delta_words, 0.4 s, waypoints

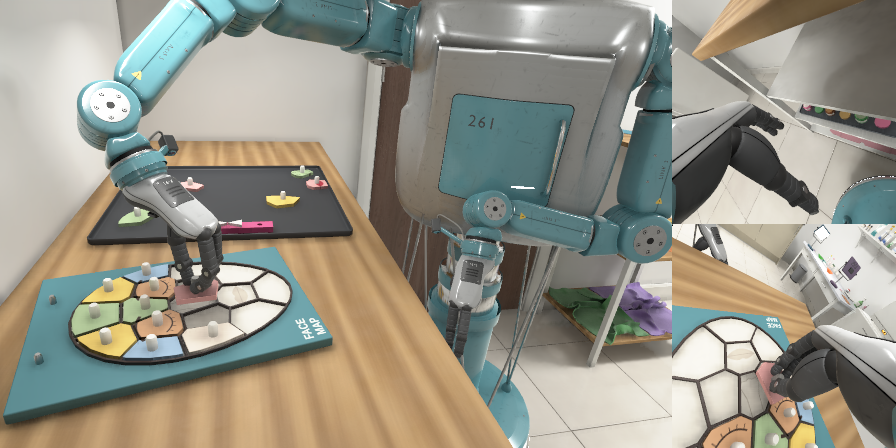R -166 314 491, 0 100 0, 87 0 -49, 4, tips 14 37 125, 24 55 125, 6 56 126. L 250 500 662, 4 99 12, 31 -13 94, 96, tips 15 12 123, 21 -106 124, 4 -106 125. Base. Camera 1181, 2 42 91, 100 -6 0

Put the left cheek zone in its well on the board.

R right 16 down 13 near 14 ccw 1 close 4t500507498i499496499m500496498 L right 0 B500500500
